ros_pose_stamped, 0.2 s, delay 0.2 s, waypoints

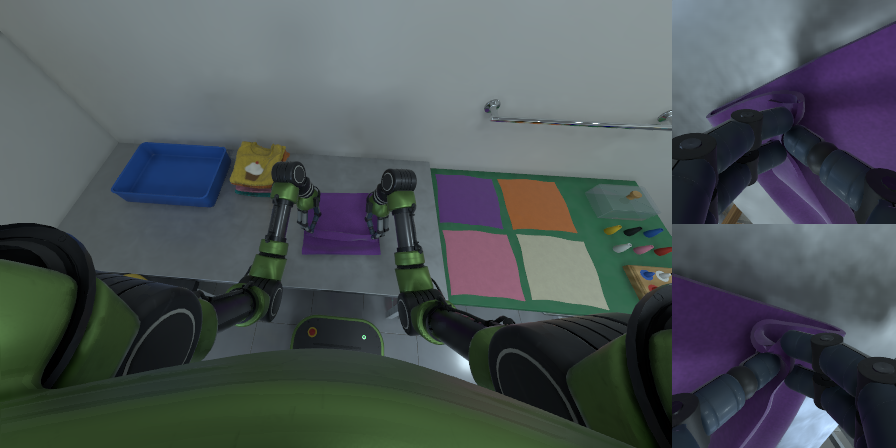R 463 -100 40, -47 -4 -88, -71 -58 41, 0, tips 0 -11 145, 12 7 147, -12 6 146. L 466 131 40, -47 -3 -88, 73 -57 -37, 0, tips 0 9 145, 12 -3 146, -12 -5 147. Base. Head 5 62. Camera 98 6 784, 46 4 -88, 9 -100 0
right_pose: {position: {x: 0.4625, y: -0.0997, z: 0.0402}, orientation: {x: 0.862, y: -0.443, z: -0.209, w: 0.128}}
right_gripper: {position: 0.0003}
right_thumb: {thumb_x: 0.0000, thumb_y: -0.0109, thumb_z: 0.1454}
right_index: {index_x: 0.0115, index_y: 0.0066, index_z: 0.1469}
right_middle: {middle_x: -0.0115, middle_y: 0.0063, middle_z: 0.1463}
left_pose: {position: {x: 0.4663, y: 0.1314, z: 0.0402}, orientation: {x: -0.857, y: -0.454, z: 0.223, w: 0.099}}
left_gripper: {position: 0.0000}
left_thumb: {thumb_x: 0.0000, thumb_y: 0.0088, thumb_z: 0.1451}
left_index: {index_x: 0.0115, index_y: -0.0034, index_z: 0.1465}
left_middle: {middle_x: -0.0115, middle_y: -0.0047, middle_z: 0.1469}
base: {forward: 0.0000, left: 0.0000, turn_left: 0.000}
head: {pan: 0.089, tilt: 1.083}

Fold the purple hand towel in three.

right_pose: {position: {x: 0.4508, y: -0.1005, z: 0.0414}, orientation: {x: 0.866, y: -0.441, z: -0.203, w: 0.122}}
right_gripper: {position: 0.0000}
right_thumb: {thumb_x: 0.0000, thumb_y: 0.0067, thumb_z: 0.1371}
right_index: {index_x: 0.0115, index_y: -0.0068, index_z: 0.1406}
right_middle: {middle_x: -0.0115, middle_y: -0.0059, middle_z: 0.1408}
left_pose: {position: {x: 0.4600, y: 0.1315, z: 0.0418}, orientation: {x: -0.858, y: -0.454, z: 0.220, w: 0.098}}
left_thumb: {thumb_x: 0.0000, thumb_y: -0.0077, thumb_z: 0.1370}
left_index: {index_x: 0.0115, index_y: 0.0087, index_z: 0.1400}
left_middle: {middle_x: -0.0115, middle_y: 0.0082, middle_z: 0.1406}
base: {forward: 0.0000, left: -0.0002, turn_left: 0.000}
head: {pan: 0.098, tilt: 1.084}
